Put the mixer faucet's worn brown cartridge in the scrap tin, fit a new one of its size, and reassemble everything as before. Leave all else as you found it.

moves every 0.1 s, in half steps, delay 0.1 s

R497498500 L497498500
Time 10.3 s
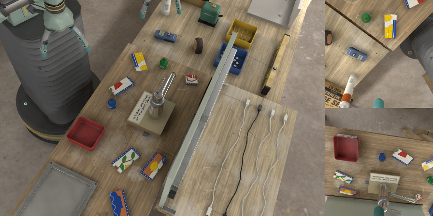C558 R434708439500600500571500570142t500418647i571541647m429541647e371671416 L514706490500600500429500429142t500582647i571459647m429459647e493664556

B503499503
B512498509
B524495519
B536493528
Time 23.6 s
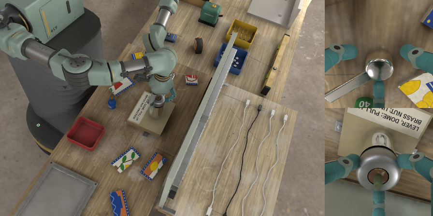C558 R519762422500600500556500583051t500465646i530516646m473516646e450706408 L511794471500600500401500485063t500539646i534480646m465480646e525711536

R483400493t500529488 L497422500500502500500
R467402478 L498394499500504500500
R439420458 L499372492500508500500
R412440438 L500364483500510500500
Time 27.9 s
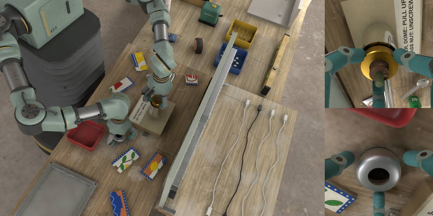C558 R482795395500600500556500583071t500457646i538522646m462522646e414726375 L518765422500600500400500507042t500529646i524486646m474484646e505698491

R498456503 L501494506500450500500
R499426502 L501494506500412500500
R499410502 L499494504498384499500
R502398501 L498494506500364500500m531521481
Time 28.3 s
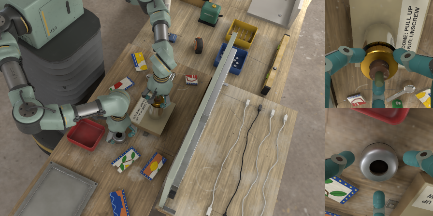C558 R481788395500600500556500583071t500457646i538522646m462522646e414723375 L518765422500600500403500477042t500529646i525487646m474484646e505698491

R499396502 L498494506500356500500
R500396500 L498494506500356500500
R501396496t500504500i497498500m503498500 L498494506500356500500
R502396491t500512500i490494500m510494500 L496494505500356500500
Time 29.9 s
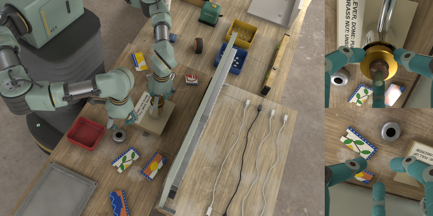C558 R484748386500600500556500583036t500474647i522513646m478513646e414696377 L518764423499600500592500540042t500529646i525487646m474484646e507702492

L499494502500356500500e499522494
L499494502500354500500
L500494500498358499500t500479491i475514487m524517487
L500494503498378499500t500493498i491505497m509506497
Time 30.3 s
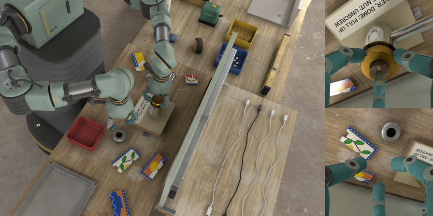C558 R484748386500600500556500583036t500474647i523513646m477513646e414696377 L518764422499600500532500595042t500529646i524486646m473485646e507705492

L500494503500410500500t500501500i501500500m500499500
L500496503500466500500t500501500i502499500m498499500
L500496503500520500500t500502500i502498500m497499500
L499498504500578500500t500502500i502498500m497499500
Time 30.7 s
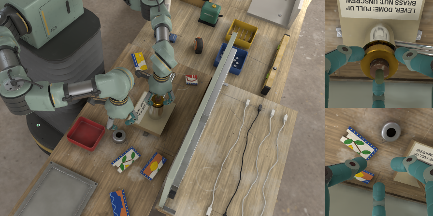C558 R483748386500600500556500583036t500474647i523513646m477513646e414696377 L518764422499600500487500599048t500532646i527486646m472484646e507707492

L499498504500614500500
L498498503500636500500
L498498503500642500500t500501500i502498500
L498498503500644500500t500502500
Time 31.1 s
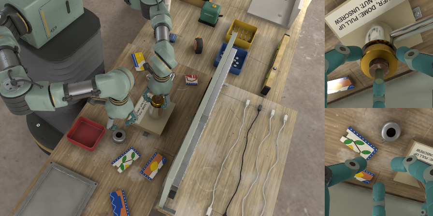C558 R484748386500600500556500583036t500474647i523513646m477513646e414696377 L518764422500600500548500588052t500534646i529484646m470483646e507705492

L499498504500644500500i502498500m499499500
L499496504500644500500
L499498504498644499500t500501500
L498498503500644500500
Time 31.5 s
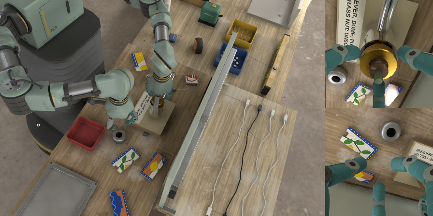C558 R484748386500600500556500583036t500474647i523513646m477513646e414696377 L518764422500600501597500524056t500536646i531482646m469482646e506703492

L498498503500644500500
L498496503500644500500
L498496503499644502500
L498498503499644502500
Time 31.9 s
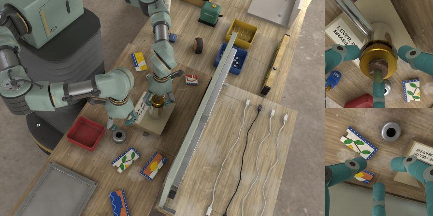C558 R484748386500600500556500583036t500474647i523513646m477513646e414696377 L518764422500600501583500444056t500536646i531482646m469482646e506701492

L499498504500644500500
L499498504500644500500
L499496504498644499500
L499496504500644500500
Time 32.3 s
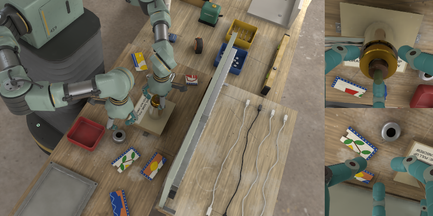C558 R484748386500600500556500583036t500474647i523513646m477513646e414696377 L518764422500600501514501401056t500536646i531482646m469482646e505699492

L498498506500644500500
L499498504500644500500
L498498503500644500500t500496500i497502500m503502500
L498498503500644500500i496502500m504502500
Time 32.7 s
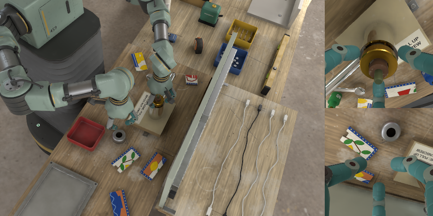C558 R483748386500600500556500583036t500474647i523513646m477513646e414696377 L518764422500600500436500423056t500536646i531482646m469482646e505698492

L498498503500640500500t500496500m504502500
L499498504499620502500t500496500i496502500m504502500
L499496504499594502500t500496500i499500500m499500500
L499496504500556500500t500496500i501500500
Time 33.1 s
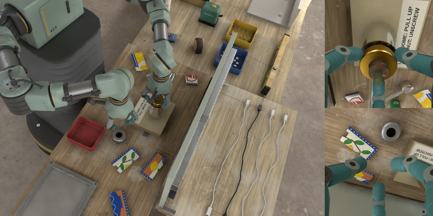C558 R483748386500600500556500583036t500474647i523513646m477513646e414696377 L518764422500600500401500489047t500531646i527484646m472484647e505697492

L499496504500528500500t500495499i494504498m507504498
Lt500485494i480512491m521512491
Lt500475488i469518483m532518483
L499498504t500473487i468519481m533519481
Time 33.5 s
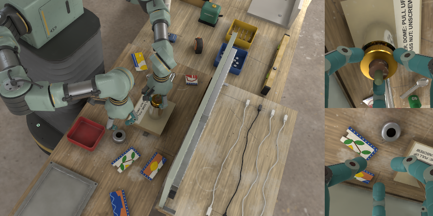C558 R483748386500600500556500583036t500474647i523513646m477513646e414696377 L518764422500600500400500508043t500529646i526485646m473485646e505697492

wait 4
R499496504
hold
hold
L499496504500476500500
L499496504500450500500
L499496504500412500500
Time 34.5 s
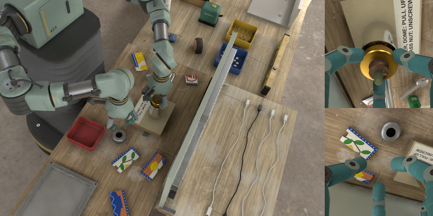C558 R484748386500600500556500583036t500474647i523513646m477513646e414696377 L518764422500600500400500505042t500528646i526486646m474485646e505697492

L499496504498384499500e502514494
L499496504498366499500
L499496504500358500500
L499496504500356500500
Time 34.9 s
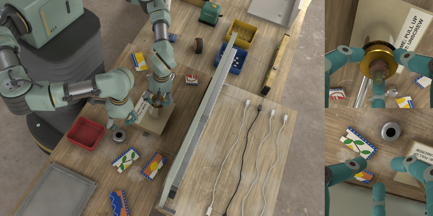C558 R484748386500600500556500583036t500474647i523513646m477513646e414696377 L518764422500600500414500449042t500528646i526486646m474485646e505698492

L499496504500356500500
L499496504500356500500i468517481m531520481
L499496504500356500500
L499496504500356500500
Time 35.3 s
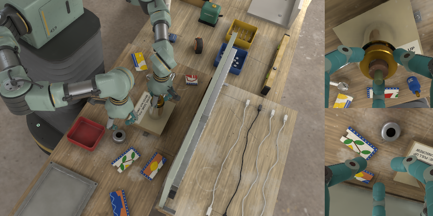C558 R484748386500600500556500583036t500474647i523513646m477513646e414696377 L518764422500600500480500402042t500528646i526486646m474485646e506699492

L498496503500356500500
R498498503 L498496503500356500500
L498496503500356500500
L498496503500356500500e499518494
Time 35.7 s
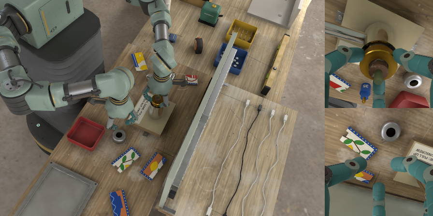C558 R484748386500600500556500583036t500474647i523513646m477513646e414696377 L519764422500600500559500419042t500528646i526486645m474485646e506700492

L498496503500356500500
L498496503500356500500
L498496503500356500500
L498496503500354500500m530521481
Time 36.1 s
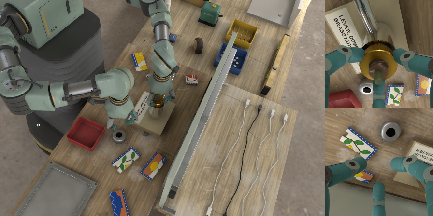C558 R483748387500600500556500583036t500474647i523513646m477513646e414696377 L519764422500600500599500489042t500528646i526486646m474485646e506702492

L498496503500354500500
L498496503500356500500
L499496502500356500500
L499496502500356500500
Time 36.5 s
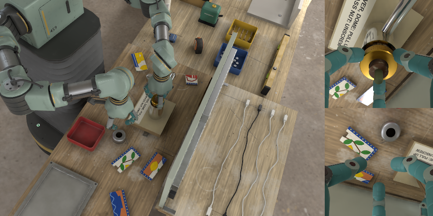C558 R483748387500600500556500583036t500474647i523513646m477513646e414696377 L518764422500600500575500567042t500529646i526486645m474486646e507703492

L499496502500360500500t500480491i475513487m524516487
L499496502498380499500t500493498i491505497m509506497
L500496503498410499500t500501500i501500500m499500500
L499496504500464500500t500501500i502498500m498499500
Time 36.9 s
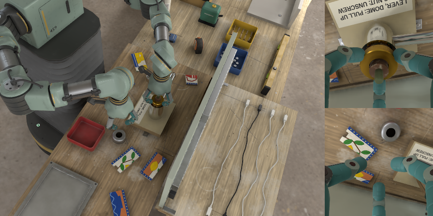C558 R483748387500600500556500583036t500474647i523513646m477513646e414696377 L518764422500600500504500600043t500530646i526486646m474486646e507705492

L499498504500520500500t500502500i502498500m497498500
L498498503500578500500t500503500i502497500m497498500
L498498503500614500500
L499498504500636500500i501499500
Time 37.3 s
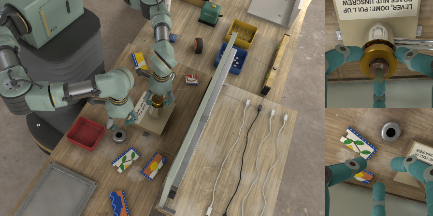C558 R483748386500600500556500583036t500474647i523513646m477513646e414696377 L518764422500600500502500600050t500533647i529484646m471484646e507705492

L499498504500642500500t500502500
L499496504500644500500i501499500m499499500
L498496503500644500500
L498498503500644500500
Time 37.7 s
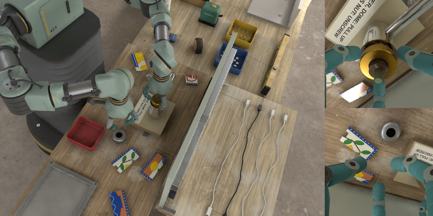C558 R483748386500600500556500583036t500474647i523513646m477513646e414696377 L519764422500600500573500569054t500536647i530483646m469483646e507703492

L498498503500644500500
L499498504500644500500i501499501e496506495
L498496503500644500500
L499498504500644500500
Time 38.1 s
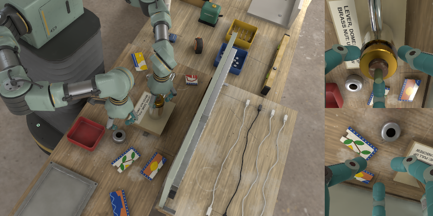C558 R483748386500600500556500583036t500474647i523513646m477513646e414696377 L518764422500600500600500492056t500536647i531482646m469482646e506701492

L499498504500644500500
L498498503500644500500
L498498503500644500500
L498496503500644500500
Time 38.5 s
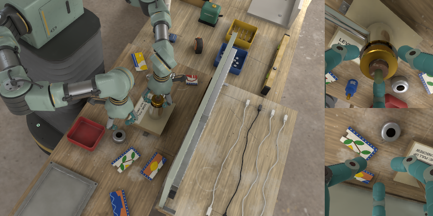C558 R483748386500600500556500583036t500474647i523513646m477513646e414696377 L519764422500600500561500421056t500536647i532482647m469482646e506700492

L499496504500644500500
L499496504500644500500
L499498504500644500500
L499498504500644500500
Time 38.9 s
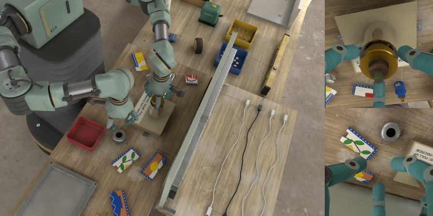C558 R483748386500600500556500583036t500474647i523513646m477513646e414696377 L518764422500600500483500401056t500536647i532482647m469482646e506699492

L498498503500644500500t500496500i496503500m503501501
L498498503500644500500t500495500i495503500m504502501
L498498503500640500500t500495500i495503500m504502500
L499498504500620500500t500495500i495503500m505503500
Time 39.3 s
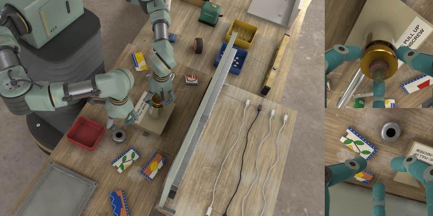C558 R483748386500600500556500583036t500474647i523513646m477513646e414696377 L518764422500600500415500447051t500533647i529483647m471483647e505698492

L499496504500594500500t500499500i495503500m501500500
L499496504500556500500t500499499i498501499m502501499
L499498504500528500500t500488496i486509494m515508494
L499498504t500477491i474516485m527515486
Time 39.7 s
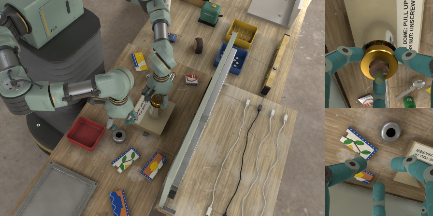C558 R483748386500600500556500583036t500474647i523513646m477513646e414696377 L518764422500600500400500504047t500532647i526484648m472484647e505697492

Lt500471486i466521478m534519479
hold
L499496504500496500500t500473487i468520479m533519480
L499496504500476500500
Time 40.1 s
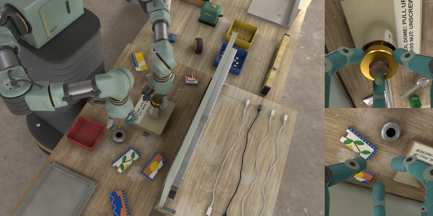C558 R483748386500600500556500583036t500474647i523513646m477513646e414696377 L518764422500600500400500508042t500529646i525485646m474485646e505697492

L499496504500450500500
L499494504500414500500
L499494504500384500500
L499494504498366499500
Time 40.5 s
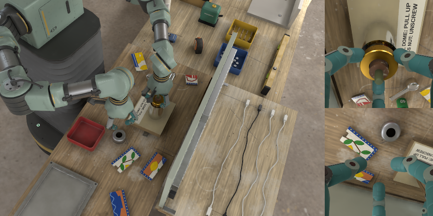C558 R483748386500600500556500583036t500474647i523513646m477513646e414696377 L518764422500600500401500484042t500529646i525486646m475485646e505697492

L499494504498358499500
L499494504498356499500
L499496504500356500500
L499496504500356500500
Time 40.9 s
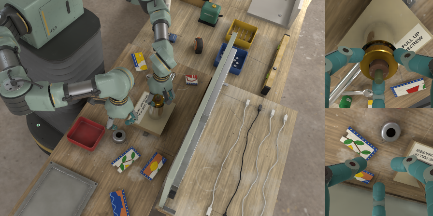C558 R483748386500600500556500583036t500474647i523513646m477513646e414696377 L518764422500600500442500419042t500529646i525486646m475485646e505698492

L499496504500356500500e499516492
L499494504500356500500
L499494504500356500500
L498494503500356500500
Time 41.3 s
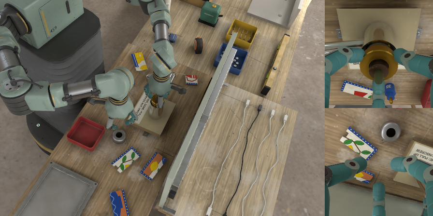C558 R483748386500600500556500583036t500474647i523513646m477513646e414696377 L518764422500600500521500402042t500529646i525486646m475485646e506699492

L498494503500354500500
L498494503500354500500i467520479m531520480
L499496504500356500500
L498496503500356500500
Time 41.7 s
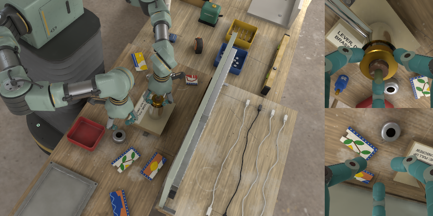C558 R483748386500600500556500583036t500474647i523513646m477513646e414696377 L518764422500600500587500450042t500529646i525486646m475485646e506700492

L498496503500356500500
L498496503500356500500e499520494
L499494504500356500500
L499496504500356500500
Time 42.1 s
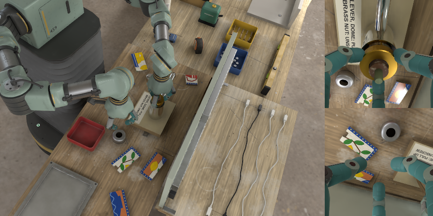C558 R483748387500600500556500583036t500474647i523513646m477513646e414696377 L518764422500600500595500530042t500529646i525486646m475485646e506702492

L499494504500356500500
L499494504500356500500m531521481
L499494504500360500500t500479491i474516486m524516487
L500496503500378500500t500493498i490506497m509506497
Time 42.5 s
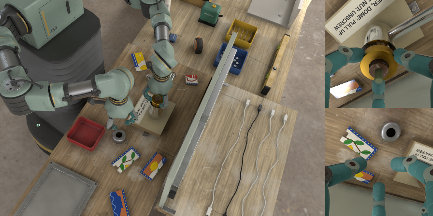C558 R483748386500600500556500583036t500474647i523513646m477513646e414696377 L518764422500600500542500591042t500529646i525486646m475485646e507704492

L500496503500408500500t500501500i501500500m500499500
L499496504500464500500t500502500i501499500m498499500
L498496503500522500500t500502500i501498500m497499500
L498498503500578500500t500503500i502498500m496499500
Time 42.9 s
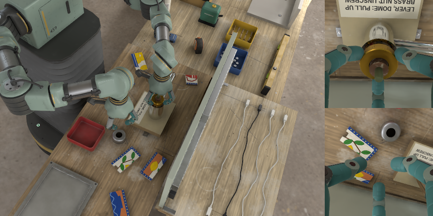C558 R483748386500600500556500583036t500474647i523513646m477513646e414696377 L519763422500600500485500599047t500532646i528485647m474484646e507705492

L498498503500614500500t500504500i504497499m496498500
L499498504500634500500
L498496503498642499500
L498498503498644499500i500499500
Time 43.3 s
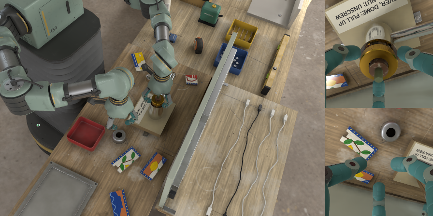C558 R483748386500600500556500583036t500474647i523513646m477513646e414696377 L519763422500600500538500592055t500536646i531482646m470482646e507704492

L498498503500644500500
L499498504500644500500
L499496504500644500500
L499498504500644500500
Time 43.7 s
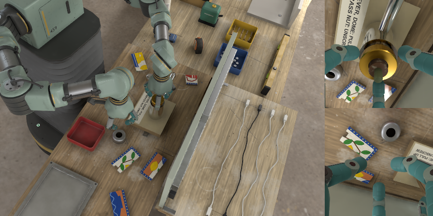C558 R483748387500600500556500583036t500474647i523513646m477513646e414696377 L519764422500600500594500534056t500536646i531481646m469482646e506702492

L496498505500644500500
L498498503500644500500
L498496503500644500500
L499496504500644500500
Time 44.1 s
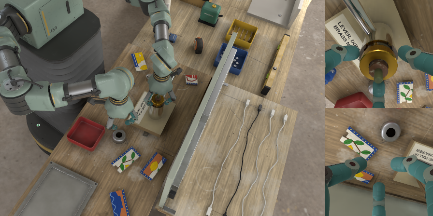C558 R483748386500600500556500583036t500474647i523513646m477513646e414696377 L518764422500600500588500453056t500536646i531481646m469482646e506700492

L499498504500644500500
L498498503500644500500
L498498503500644500500
L498498503500644500500
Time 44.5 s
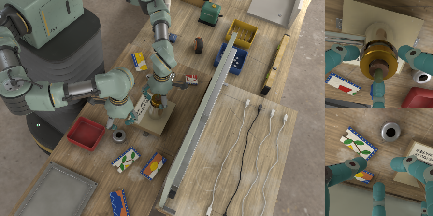C558 R483748386500600500556500583036t500474647i523513646m477513646e414696377 L519764422500600500525500403056t500536646i531481646m469482646e505699492

L499498504500644500500
L499498504500644500500
L499496504500644500500t500496500i497502500m503502500
L499496504499644502500
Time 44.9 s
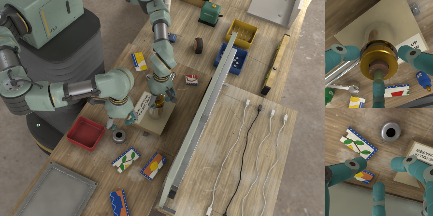C558 R483748386500600500556500583036t500474647i523513646m477513646e414696377 L519764422500600500445501417056t500536646i531481646m469482646e505697492

L498498503499640502500t500496500i497502500m503502500
L499498504500620500500t500496500i497502500m503502500
L499498504500594500500t500495500i497502500m499500500
L499498504500558500500t500501500i497502500
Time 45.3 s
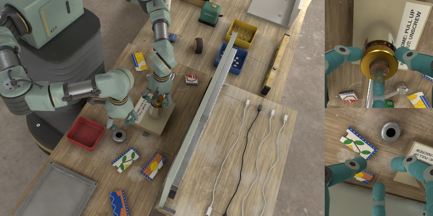C558 R483748386500600500556500583036t500474647i523513646m477513646e414696377 L518764422500600500402500482048t500532646i528484646m472484646e505697492

L499498504t500501500i500501501
Lt500489496i488507496m513507496
Lt500477491i476514488m526515488
Lt500470486i467519479m534519481
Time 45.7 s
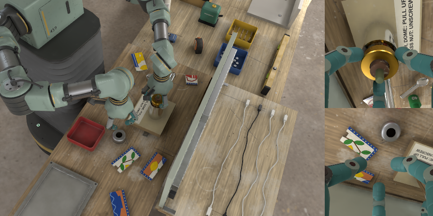C558 R483748386500600500556500583036t500474647i523513646m477513646e414696377 L518764422500600500400500507046t500531647i526485647m472484646e505697492

Li468519480m532519481
Lt500472487
L499496504500490500500
L499496504500468500500
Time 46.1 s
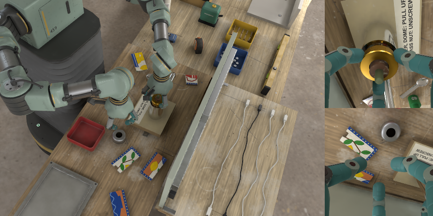C558 R483748386500600500556500583036t500474647i523513646m477513646e414696377 L518764422500600500400500507043t500529646i525485646m474485645e505697492

L499496504500436500500
L499496504498404499500
L499496504498382499500e502512494
L499496504498372499500
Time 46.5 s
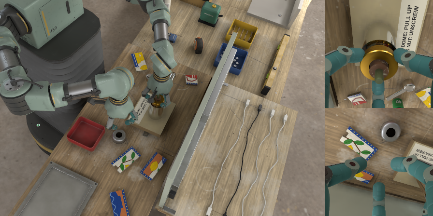C558 R483748386500600500556500583036t500474647i523513646m477513646e414696377 L518764422500600500402500478043t500529646i525486646m475484645e505697492

L499496504500368500500m530520482
L498494503500366500500
L498494503500366500500
L498496503500366500500
